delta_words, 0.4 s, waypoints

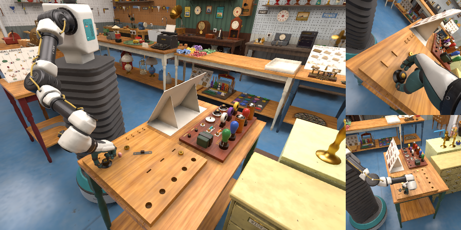R -288 575 562, 0 100 0, 48 0 88, 47, tips 15 16 124, 24 78 125, 6 78 125, -10 40 66, -21 39 59. Base. Camera 597, 1 51 86, 100 -1 0

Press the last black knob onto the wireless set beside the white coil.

R right 0 close 15t500507500i499492500m500491500r500500500l500500499 B500500500
